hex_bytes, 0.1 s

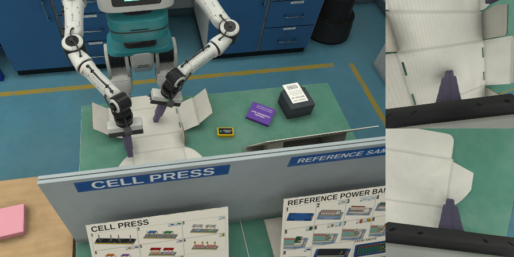R -215 1234 778, 4 98 -20, -98 0 -19, 0. L -123 1256 973, -34 94 -7, -92 -34 -18, 0. Base. Camera 1272, 3 81 59, 100 -3 0

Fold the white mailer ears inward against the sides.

7D78007D9800800800FFF800800800800800800FF5800800800
